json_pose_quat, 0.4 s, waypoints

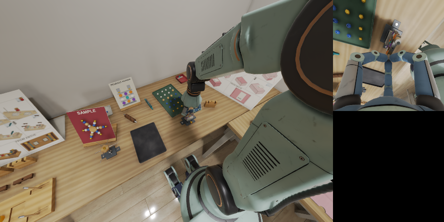R 291 -87 109, 0 -1 -100, -99 10 0, 7, tips 0 -11 132, 10 6 133, -10 6 133. Base. Head -28 55. Camera 44 177 605, 51 -27 -82, -47 -88 0
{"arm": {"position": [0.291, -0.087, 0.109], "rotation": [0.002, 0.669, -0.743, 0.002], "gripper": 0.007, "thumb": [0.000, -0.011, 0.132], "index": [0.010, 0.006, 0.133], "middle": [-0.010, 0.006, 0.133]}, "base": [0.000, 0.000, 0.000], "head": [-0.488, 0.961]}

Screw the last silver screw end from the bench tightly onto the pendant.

{"arm": {"rotation": [0.002, 0.741, -0.671, 0.002], "gripper": 0.005, "thumb": [0.000, -0.012, 0.132], "index": [0.011, 0.006, 0.133], "middle": [-0.012, 0.007, 0.133]}, "base": [-0.001, 0.000, 0.000]}
